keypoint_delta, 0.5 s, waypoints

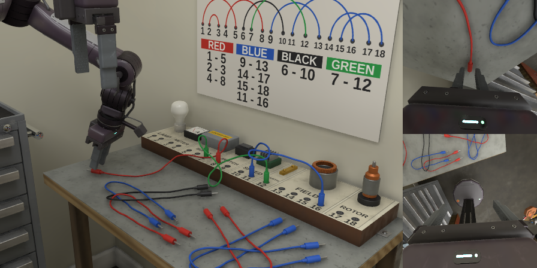R -156 133 634, 0 100 0, 52 0 -85, 110. L -279 477 1090, -34 93 12, -35 -1 -94, 25. Base. Camera 512, 0 34 94, 100 0 0

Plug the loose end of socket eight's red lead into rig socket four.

R500500500 L501521501500500499499499499
